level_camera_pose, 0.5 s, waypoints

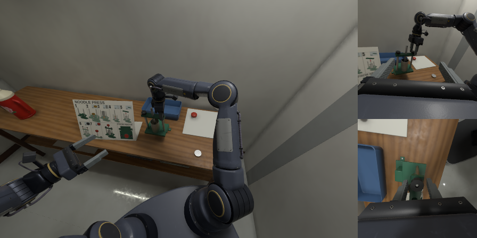R -104 528 506, 0 100 0, 1 0 -100, 44. L -320 417 237, 66 7 75, 75 -12 -65, 110. Base. Camera 788, 0 74 67, 100 0 0
R474632377500600500501500400044 L420604309566507575575488435110 B500500500

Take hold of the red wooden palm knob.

R477621379502600503506503400044
